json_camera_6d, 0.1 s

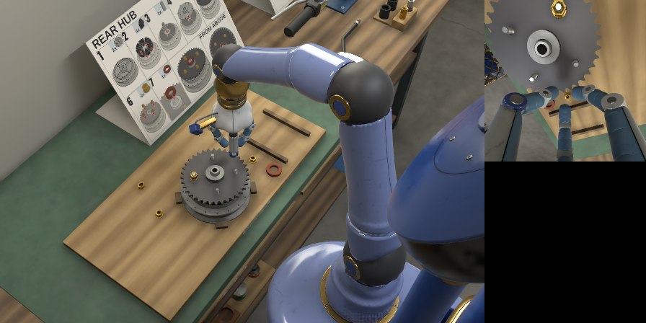R -22 -37 1311, 0 60 80, -7 -80 60, 22, tips 0 -19 147, 16 9 147, -16 9 147. Camera 1157, 0 -60 -80
{"arm": {"position": [-0.022, -0.037, 1.311], "rotation": [-0.998, 0.052, -0.044, -0.069, -0.801, 0.595], "gripper": 0.022, "thumb": [0.000, -0.019, 0.147], "index": [0.016, 0.009, 0.147], "middle": [-0.016, 0.009, 0.147]}}

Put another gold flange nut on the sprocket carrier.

{"arm": {"position": [0.009, -0.042, 1.344], "rotation": [-0.883, 0.375, -0.283, -0.470, -0.709, 0.526], "gripper": 0.022, "thumb": [0.000, -0.019, 0.146], "index": [0.016, 0.010, 0.146], "middle": [-0.017, 0.009, 0.147]}}
